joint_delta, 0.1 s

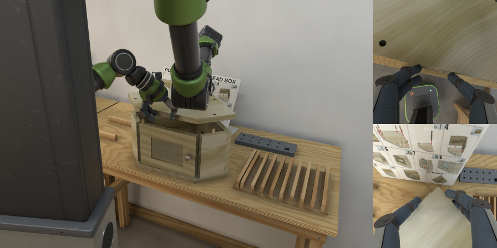R joints 6 26 86 34 -88 93, 702 -238 255, 34 -14 -93, -20 -98 8, 52, tips 0 -35 145, 12 28 146, -12 41 147. L joints -46 -2 117 23 -70 116, 410 -137 242, 44 -16 -88, -21 -97 7, 50, tips 0 34 146, 12 -34 146, -12 -33 147. Torso joints 828. Base. Camera -537 -303 654, 90 8 -42, 10 -99 2

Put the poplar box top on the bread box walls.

R499492486508494489485t500515497i500494499m500481497 L502501479486539504499t500500500i500502500m500500500 B500500500
